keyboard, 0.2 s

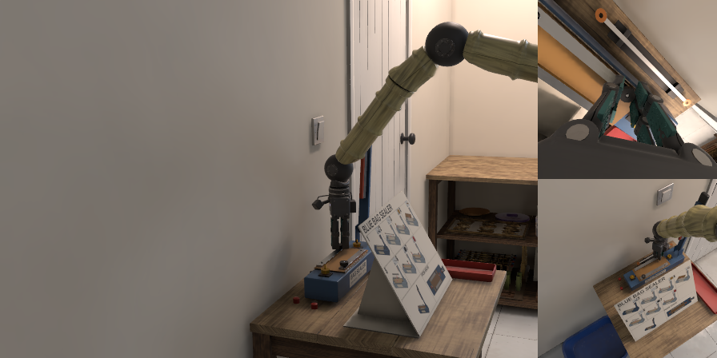R 199 591 1951, 0 100 0, 0 0 100, 21. Base. Camera 691, -1 19 98, 100 3 0

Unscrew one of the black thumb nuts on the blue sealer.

> d1 q14 x4
